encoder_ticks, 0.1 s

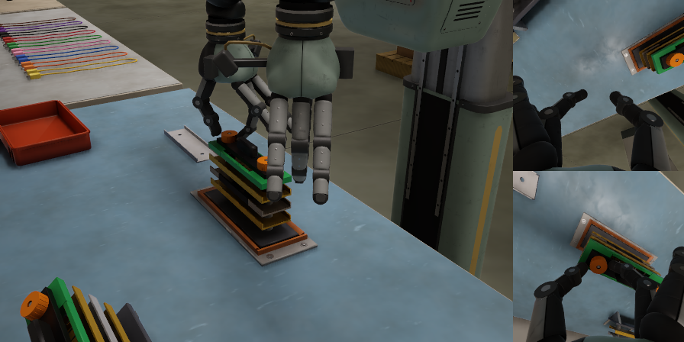R joints 113 9 -111 112 -65 15 68, 427 9 140, 0 1 -100, -55 83 0, 31, tips 0 -26 145, 23 102 129, 0 23 147, -23 102 129. L joints 135 47 -133 117 -70 22 -153, 475 285 207, 1 0 -100, -59 -81 -1, 33, tips 0 27 145, 23 -103 129, 0 -25 147, -23 -100 132. Torso joints 729. Base. Camera 813 776 488, -44 -78 -45, -87 50 -1
3339,2150,786,3319,1304,2218,2825,31,0,-26,145,23,102,129,0,23,147,-23,102,129,3586,2584,536,3382,1247,2297,306,33,0,27,145,23,-103,129,0,-25,147,-23,-100,132,729,0,0,2048

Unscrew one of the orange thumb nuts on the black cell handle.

3339,2150,786,3319,1304,2218,2824,21,0,-21,145,23,102,129,0,17,147,-23,102,129,3586,2584,536,3382,1247,2297,306,34,0,26,145,23,-103,129,0,-25,146,-23,-103,129,729,0,0,2048
